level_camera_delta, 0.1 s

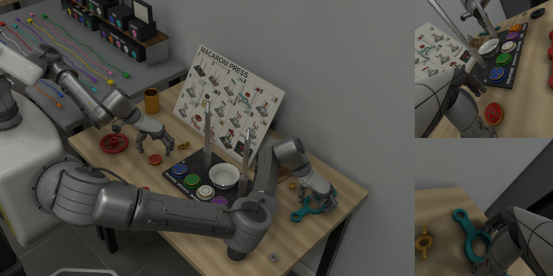R 364 1093 902, 0 100 0, 90 0 -44, 64, tips 12 11 134, 26 91 135, 7 91 135, -11 45 61. L -170 1058 1100, 0 100 0, -100 0 0, 77, tips 11 -5 134, 26 -97 136, 7 -98 135, -11 -44 72. Base. Camera 1869, 1 67 74, 100 -2 0

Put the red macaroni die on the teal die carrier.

R501501500500500500485t501523497i499489500m500490499r500502499 L500500500t500500500i500500500m500500500r500500500 B500500500
